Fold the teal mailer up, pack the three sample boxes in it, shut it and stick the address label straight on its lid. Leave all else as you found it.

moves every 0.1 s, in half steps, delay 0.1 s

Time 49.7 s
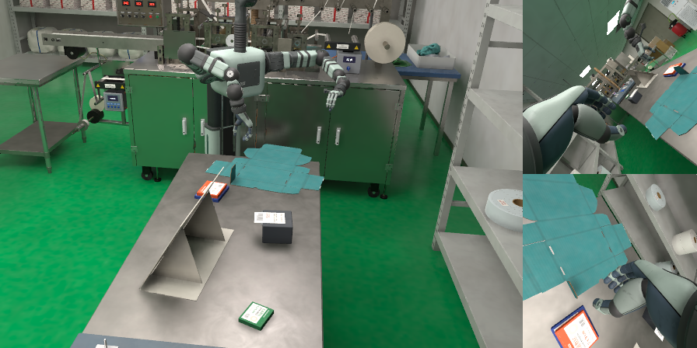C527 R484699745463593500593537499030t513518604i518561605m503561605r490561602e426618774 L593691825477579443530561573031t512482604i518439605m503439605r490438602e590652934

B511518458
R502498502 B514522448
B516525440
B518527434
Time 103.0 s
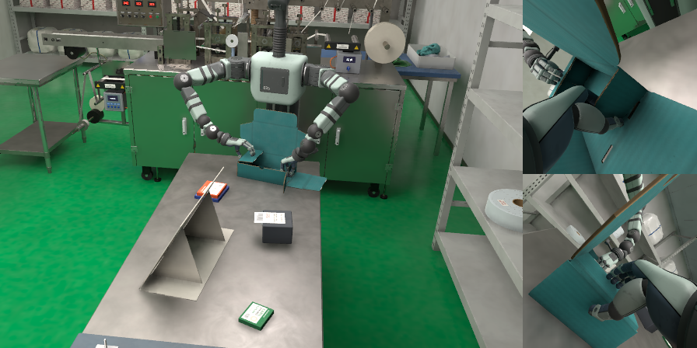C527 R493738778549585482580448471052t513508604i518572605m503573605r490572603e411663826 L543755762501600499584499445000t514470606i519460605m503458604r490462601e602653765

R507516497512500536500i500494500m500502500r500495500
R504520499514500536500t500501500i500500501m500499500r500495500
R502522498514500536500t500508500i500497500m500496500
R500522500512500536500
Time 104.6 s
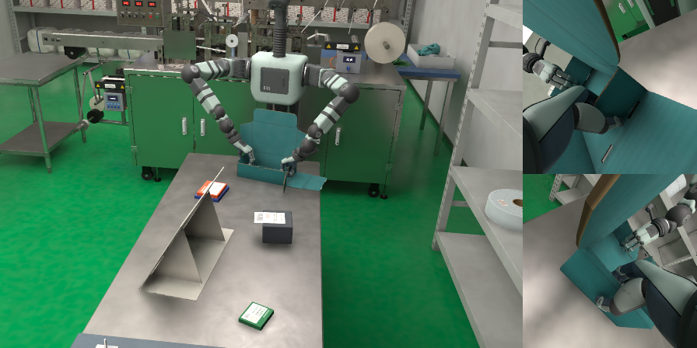C527 R490747779500600500594500466025t513524603i518561605m504562605r490563602e422649810 L543755762501600499584499445000t514470606i519459605m503458604r490462601e603653765

R493500503497500493500
R493500503494500488500
R493500503493500484500
R493500503494500482500t500503499i500493499m500496499
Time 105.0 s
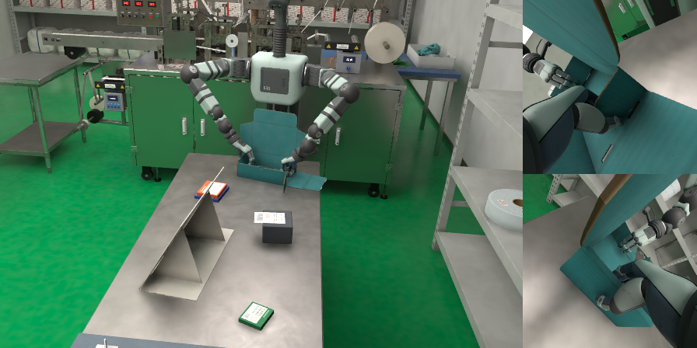C527 R490747779505600498594495466024t513525603i518561605m504562605r490563602e420651812 L543755762500600499584499445000t514470606i519459605m503458604r490462601e603653765

R493500503494500482500t500504499i500492499m500495499
R496500501496500489500t500505499i500491499r500499500
Rt500506499m500495499
Rt500506499i499490498m500494499
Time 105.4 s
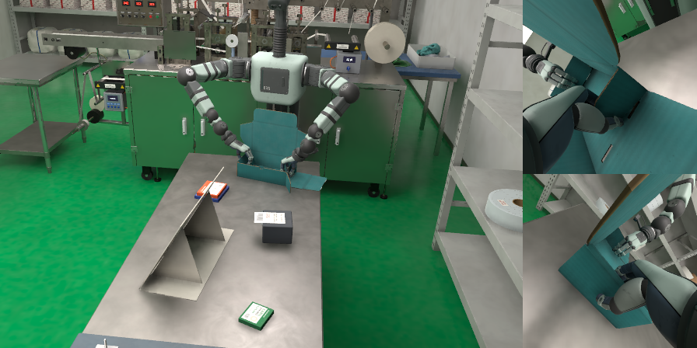C527 R490747779516599494593483466021t513527603i518560606m503561605r490563602e417654816 L543755762501600499584499445000t514470606i519459605m503458604r490462601e603653765

Rt501508498i499489498r500499500
Rt501509497i499488497m500493498
Rt501511497i500487497m500493498r500499500
Rt501512496m500493498r500499500
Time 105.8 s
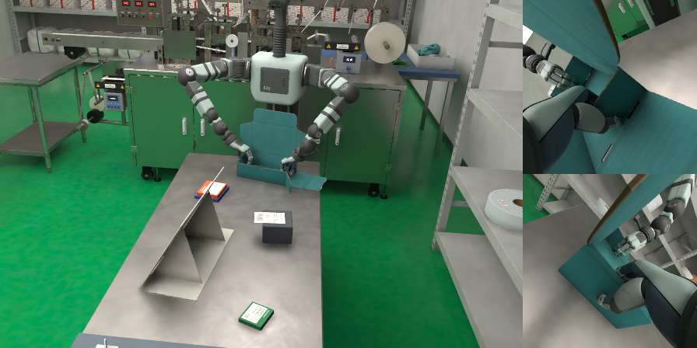C527 R490747779516599494593483466019t513527603i518559606m503559606r490562602e417654816 L543755762501600499584499445000t514470606i519459605m503458604r490462601e602653765

Rt501513496i500486497m500492498r500498500
Rt501514495i499486496
Rt501515495r500498500
hold
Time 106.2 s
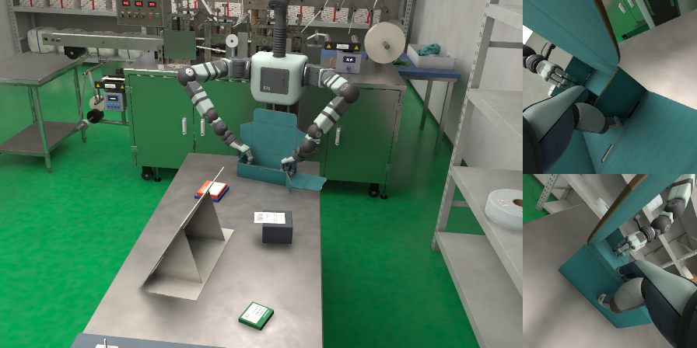C527 R490747779516599494593483466017t513528603i518558606m503558606r490560602e417654816 L543755762501600499584499445000t514470606i519459605m503458604r490462601e602653765

R498498500t502516494i499485495m501492497r500498500
Rt502517493i499484495r500498500
Rt502519492i500482494m500490496r500498500
Rt502520492i500482494r500498500
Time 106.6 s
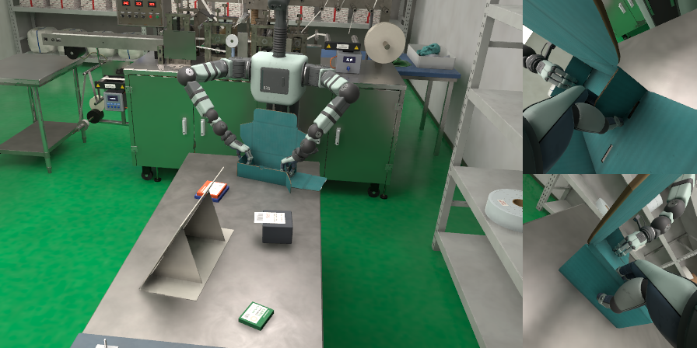C527 R490747779516599495593484466016t513529603i517557606m504558606r490558602e417654816 L543755762501600499584499445000t514470606i519459605m503458604r490462601e602653765

hold
Rt502521490i499481493m501489496r500497499
Rt503523490i499480493
Rt503524489i498479493m501489496
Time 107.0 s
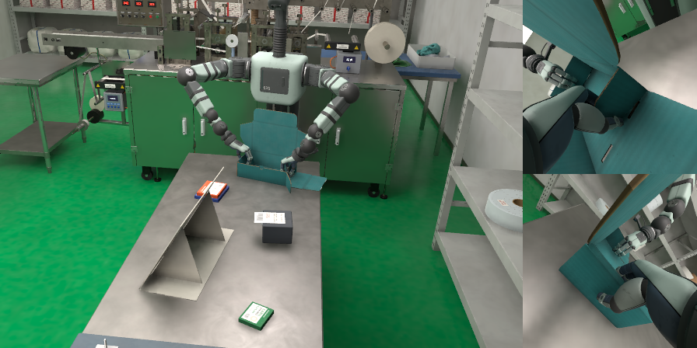C527 R490747779516599495593484466015t513529603i518557606m503557606r490557602e417654816 L543755762501600499584499445000t514470606i519459605m503458604r490462601e603653765

hold
Rt503526488i498479492m500489496
R498498500499500496500t503527487m500488496r500497500
R498498500497500493500t504527486i500478491m500488495
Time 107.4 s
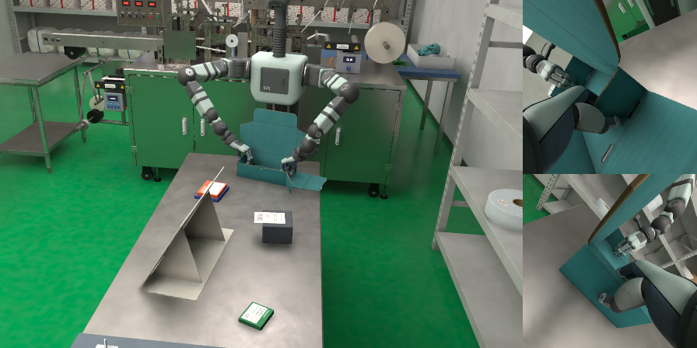C527 R490747779516599495593483466014t513530603i516556606m503557606r490557601e417654816 L543755762501600499584499445000t514470606i519459605m503458604r490462601e603653765

R496498499496502491500t504528485i501477491
R496498499496502491500t504529485m501488495r500496499
R498498500497500493500t504529485i500476490m501487495r500495499
hold
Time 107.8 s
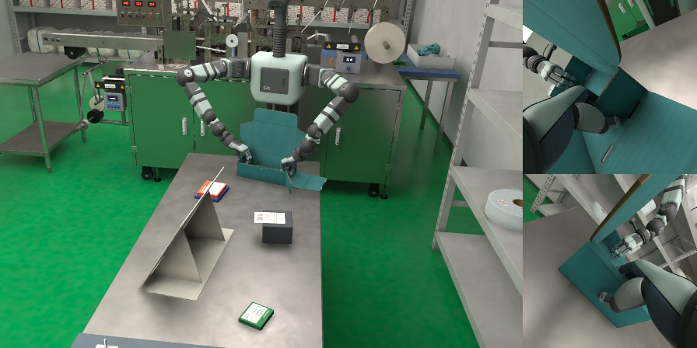C527 R489747779521597492591477466012t514531603i521555606m504556606r489556602e415656818 L543755762501600499584499445000t514470606i519459605m503458604r490462601e603653765

R500500500498500498500t504529483i497476489m500487494r501495499
Rt504530483i499475489r501494498
R500498498
hold
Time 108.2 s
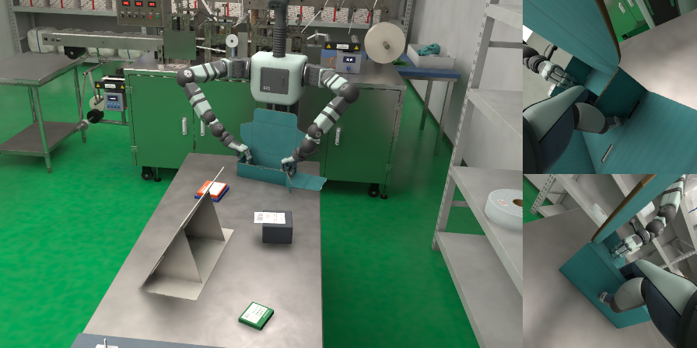C527 R489747779522597492591476467011t513531602i518555606m503555606r490555602e415656818 L543755762501600499584499445000t514470606i519459605m503458604r490462601e603653765

hold
hold
R500498500499500496500
R500498500498500491500e491514514
R500498502496500491500
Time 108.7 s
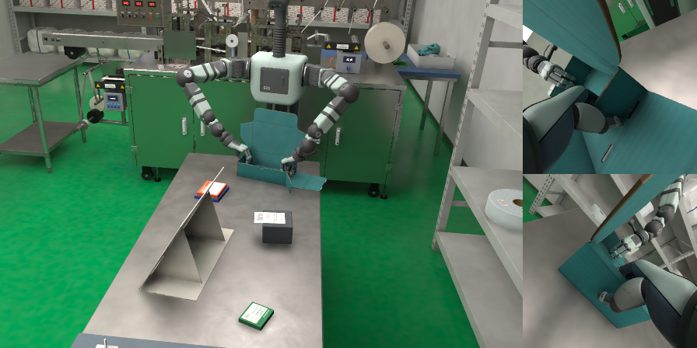C527 R489747779524597492591475467010t514531603i520554606m503555606r490555602e415656819 L543755762501600499584499445000t514470606i519459605m503458604r490462601e603653765

R500498502496500491500
R500500500497500493500
hold
hold
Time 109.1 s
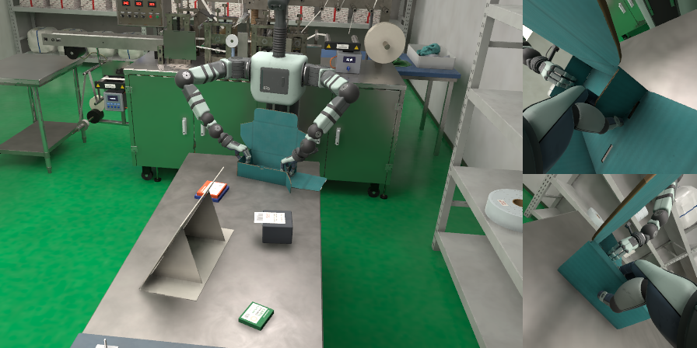C527 R489747779528595490590470467010t514532602i520554606m503555606r490555602e413659821 L543755762501600499584499445000t514470606i519459605m503458604r490462601e603653765

hold
Rt503527486i497477490 L503514505500500500500t502475489i497512494m500503498r501501500
R502498500500500498500t502525487i497478490m501489495r500495499 L503508503500500498500t503467483i497517491m501506497r501502499
R500502500512498501500t502524488i498479490r500496499 L503506503t503466482
R500508500523498505500t503523489i502480491m501490495 L503506503i497519490m501506497
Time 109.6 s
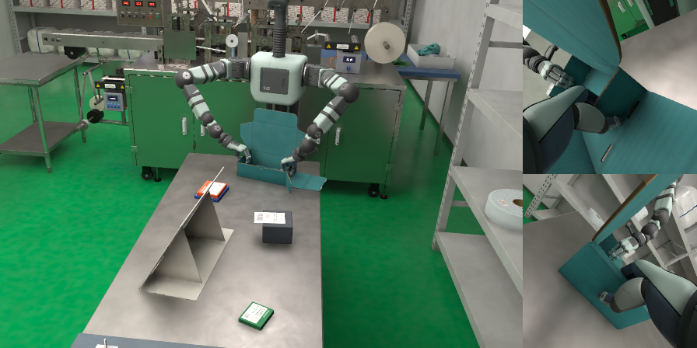C527 R489747779528596491590471467010t513532602i514554605m503555606r489555602e413659821 L543755762502600499584498445000t513468605i518459605m504458604r490464601e602653765

R502512500529496507500t504522490i504481493r501495498 Lm500508496
R501516504533494508500i503482493m501491496 Lt504468483i498521489
R501520506537494508500t502521490m500492497r500497499
R502526511535494508500
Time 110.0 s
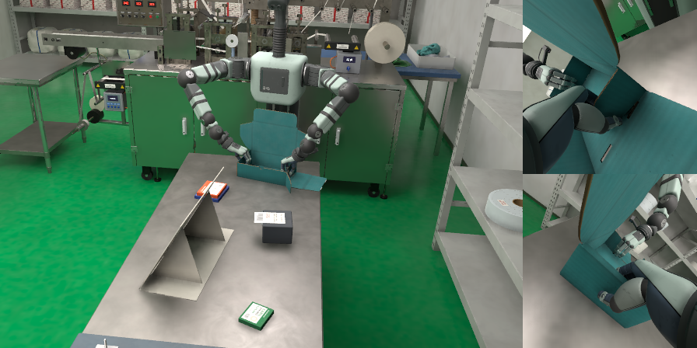C527 R489748779524596512592482466008t514532602i518552605m504553604r490553601e418656815 L543755762502600499583498445000t513468605i517459605m504458604r491464600e602653765

R502526511520496501500t501519491m500494498
R501522513506498491500t502520490i499486494
R501522515499500485500
R501522515497500485500
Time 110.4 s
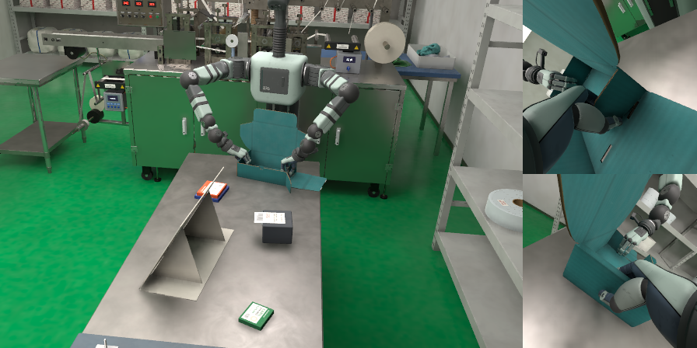C527 R489749779526594523592483466004t514534601i518551604m504551603r490552601e421657811 L543755762502600499583498445000t513468605i518459605m504458604r491464600e602653765

hold
hold
hold
R506522512t501515494i499487495m500496499r500499500
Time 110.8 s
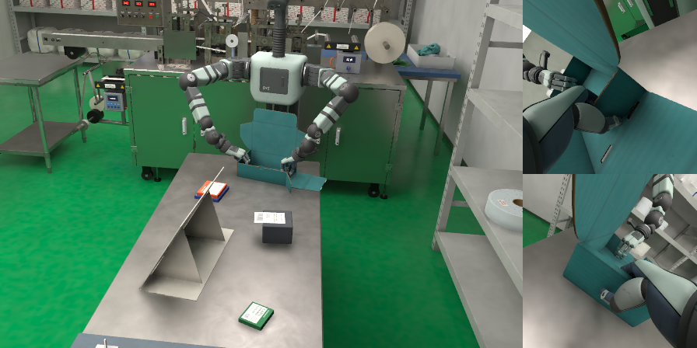C527 R488749779531593521591477466003t514536600i518551604m504551603r490552601e419659813 L543755762502600499583498445000t513468605i518459605m504458604r491464600e602653765

R506528512t501513495i499488496
R506532512t501512496i499489496m500497499
R506530512t500511496
R506528510t500511496i500490497
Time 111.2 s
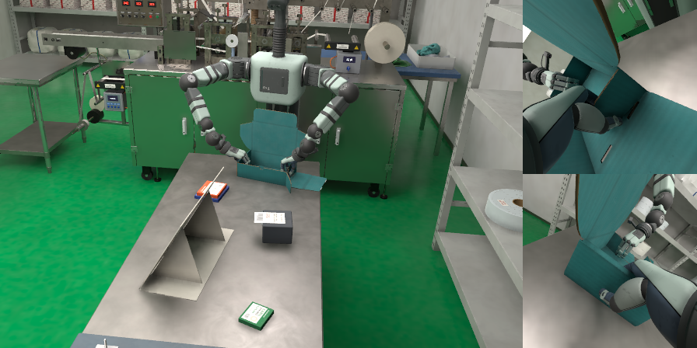C527 R488751779531593521591477466003t515535600i517551604m504551604r490551601e420661813 L543755762502600499583498445000t513468605i518459605m504458604r491464600e602653765

R504530509t500510496
R504532511t500510497i500491497
R504532511
R504534511
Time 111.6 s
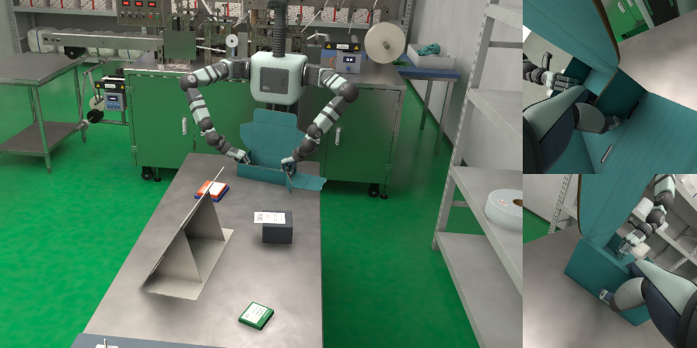C527 R488751779531593519591476467004t516534601i518551604m504551603r490551601e420661813 L543755762502600499583498445000t512468605i518459605m504458604r491464600e602653765

R504534511
hold
hold
hold
